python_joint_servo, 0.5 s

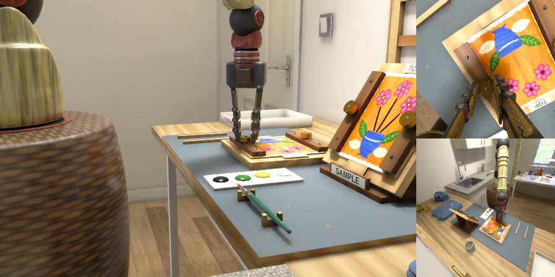R joints -11 19 35 91 1 34 149, 578 106 72, 1 1 -100, 66 -75 0, 27. Torso joints 251. Base. Camera -35 -666 270, 53 82 -21, 84 -54 -1
arm.servo_j([-0.188, 0.339, 0.609, 1.590, 0.011, 0.586, 2.600])
arm.gripper.move(0.027)
torso.move(0.251)
base.move(0.000, 0.000, 0.000)

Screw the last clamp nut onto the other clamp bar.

arm.servo_j([-0.192, 0.341, 0.608, 1.589, -0.002, 0.589, 2.898])
arm.gripper.move(0.040)
